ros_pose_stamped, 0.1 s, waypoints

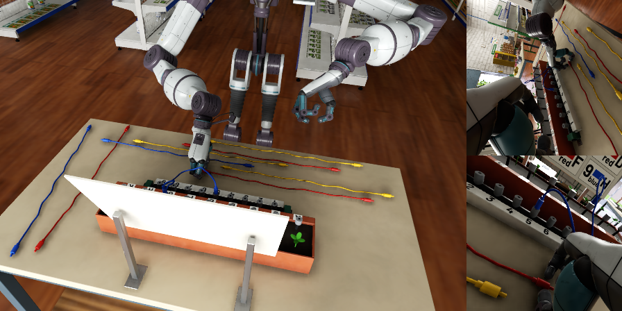R 752 -80 -1, 0 1 -100, 100 -9 0, 9, tips 24 37 133, 26 79 135, 9 54 93. L 689 279 245, 62 17 -77, -26 96 0, 12, tips 24 -35 133, 26 -81 135, 8 -55 94. Base. Camera 1590 177 861, -74 -13 -66, -20 98 4
right_pose: {position: {x: 0.7518, y: -0.0801, z: -0.0009}, orientation: {x: -0.739, y: -0.674, z: -0.001, w: 0.003}}
right_gripper: {position: 0.0087}
right_thumb: {thumb_x: 0.0241, thumb_y: 0.0373, thumb_z: 0.1334}
right_index: {index_x: 0.0264, index_y: 0.0786, index_z: 0.1349}
right_middle: {middle_x: 0.0085, middle_y: 0.0542, middle_z: 0.0927}
left_pose: {position: {x: 0.6894, y: 0.2793, z: 0.2454}, orientation: {x: -0.126, y: 0.932, z: 0.044, w: 0.337}}
left_gripper: {position: 0.0123}
left_thumb: {thumb_x: 0.0239, thumb_y: -0.0352, thumb_z: 0.1332}
left_index: {index_x: 0.0258, index_y: -0.0812, index_z: 0.1355}
left_middle: {middle_x: 0.0080, middle_y: -0.0546, middle_z: 0.0936}
base: {forward: 0.0000, left: 0.0000, turn_left: 0.000}

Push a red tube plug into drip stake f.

right_pose: {position: {x: 0.7517, y: -0.0801, z: -0.0051}, orientation: {x: -0.741, y: -0.672, z: 0.001, w: 0.002}}
right_gripper: {position: 0.0091}
right_thumb: {thumb_x: 0.0240, thumb_y: 0.0375, thumb_z: 0.1334}
right_index: {index_x: 0.0263, index_y: 0.0790, index_z: 0.1355}
right_middle: {middle_x: 0.0085, middle_y: 0.0542, middle_z: 0.0929}
left_pose: {position: {x: 0.6899, y: 0.2787, z: 0.2453}, orientation: {x: -0.128, y: 0.933, z: 0.046, w: 0.334}}
left_gripper: {position: 0.0125}
left_thumb: {thumb_x: 0.0240, thumb_y: -0.0352, thumb_z: 0.1332}
left_index: {index_x: 0.0257, index_y: -0.0812, index_z: 0.1355}
left_middle: {middle_x: 0.0079, middle_y: -0.0546, middle_z: 0.0935}
base: {forward: -0.0001, left: 0.0006, turn_left: 0.001}
